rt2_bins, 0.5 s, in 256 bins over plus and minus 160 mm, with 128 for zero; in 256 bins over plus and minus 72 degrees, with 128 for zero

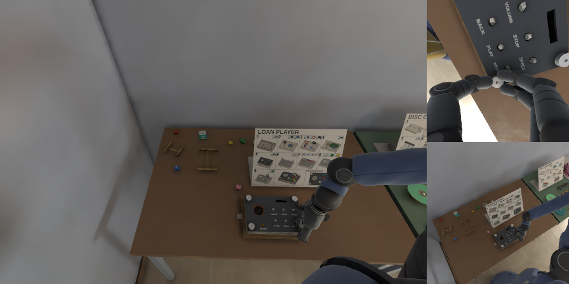R 355 -448 59, 0 1 -100, 79 -61 0, 10, tips 0 -21 159, 15 8 159, -15 15 162. Base. Camera 131 -26 923, 66 -15 -74, -23 -97 0

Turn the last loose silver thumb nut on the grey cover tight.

0 128 129 129 128 128 186 225 128 111 136 128 140 134 128 147 137 128 128 128
